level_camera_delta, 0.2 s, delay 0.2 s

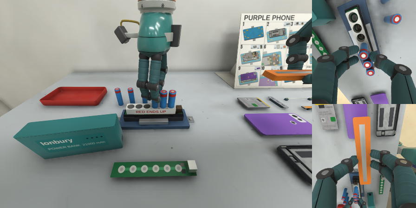R 263 66 176, -1 100 -1, 2 -1 -100, 18, tips 0 -18 145, 12 17 146, -12 17 146. L 0 135 221, -1 100 -2, 36 2 93, 19, tips 0 19 146, 12 -17 147, -12 -18 147. Base. Head 0 38. Camera 236, 0 62 79, 100 0 0

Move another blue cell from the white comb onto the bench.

R500500500500500500485t500530486i500476489m500476489 L500505500500500500481t500494499i500505499m500507499 B500500500
